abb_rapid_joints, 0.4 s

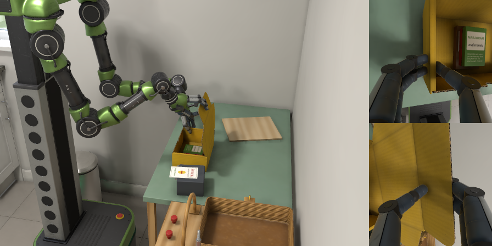R joints -24 11 112 4 -92 8, 634 26 1059, 88 34 -34, 36 0 93, 11, tips 0 -13 144, 12 16 146, -12 12 145. L joints 7 1 99 55 -87 74, 553 156 869, 40 -21 -89, -9 -98 19, 5, tips 0 11 144, 12 -11 146, -12 -11 146. Torso joints 666. Base. Camera 885 -1588 1905, -18 85 -49, 98 21 1
T_ROB_R: MoveAbsJ [-23.9,11.2,111.7,3.5,-92.3,8.2], vmax, fine, tool0;
T_ROB_R: g_MoveTo 10.7;
T_ROB_R: Set_thumb [0.0,-13.4,144.0];
T_ROB_R: Set_index [11.5,16.4,145.9];
T_ROB_R: Set_middle [-11.5,12.4,145.3];
T_ROB_L: MoveAbsJ [7.4,1.5,98.6,54.7,-87.3,74.5], vmax, fine, tool0;
T_ROB_L: g_MoveTo 5.0;
T_ROB_L: Set_thumb [0.0,11.3,144.4];
T_ROB_L: Set_index [11.5,-10.9,146.0];
T_ROB_L: Set_middle [-11.5,-10.7,145.9];
Set_torso [665.6];
Set_base [0.0,0.0,0.0];

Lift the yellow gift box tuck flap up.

T_ROB_R: MoveAbsJ [-26.8,0.2,108.1,-6.3,-59.2,7.6], vmax, fine, tool0;
T_ROB_R: g_MoveTo 0.0;
T_ROB_R: Set_thumb [0.0,1.6,137.8];
T_ROB_R: Set_index [11.5,0.3,140.5];
T_ROB_R: Set_middle [-11.5,0.2,141.1];
T_ROB_L: MoveAbsJ [7.5,1.6,98.5,54.8,-87.5,74.5], vmax, fine, tool0;
T_ROB_L: g_MoveTo 0.0;
T_ROB_L: Set_thumb [0.0,-5.5,136.2];
T_ROB_L: Set_index [11.5,3.0,139.8];
T_ROB_L: Set_middle [-11.5,2.8,140.0];
Set_base [-0.1,0.0,0.0];
